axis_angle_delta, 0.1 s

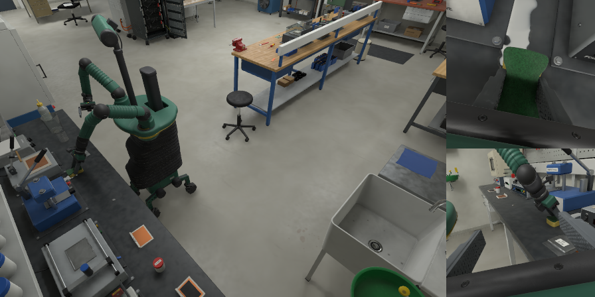R 315 -246 194, 35 93 -9, 93 -33 13, 110. L 613 80 23, 57 1 -82, 2 -100 0, 44. Base. Camera 635 1687 1328, -49 -54 -68, -73 68 -1

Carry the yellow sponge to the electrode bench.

right position: 0.2 0.0 0.0; rotation: -0.66 0.53 0.53 0.1
left position: 3.0 0.1 -0.1; gripper: 4.2
base: 0.0 0.0 0.0
